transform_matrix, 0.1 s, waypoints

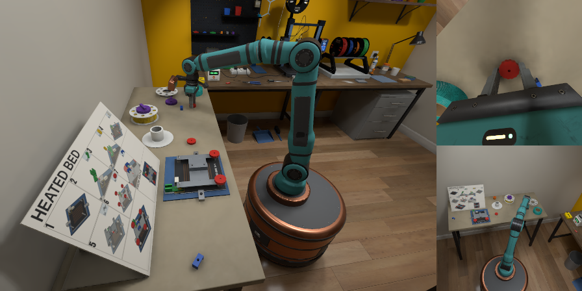R 702 -165 17, 0 0 -100, 5 100 0, 41. Camera 424 906 563, 8 -79 -61, -99 -14 6
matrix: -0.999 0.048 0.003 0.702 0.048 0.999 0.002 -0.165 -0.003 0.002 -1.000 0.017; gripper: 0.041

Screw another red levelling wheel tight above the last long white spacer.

matrix: -0.999 0.048 -0.003 0.700 0.048 0.999 -0.001 -0.152 0.003 -0.001 -1.000 0.040; gripper: 0.031
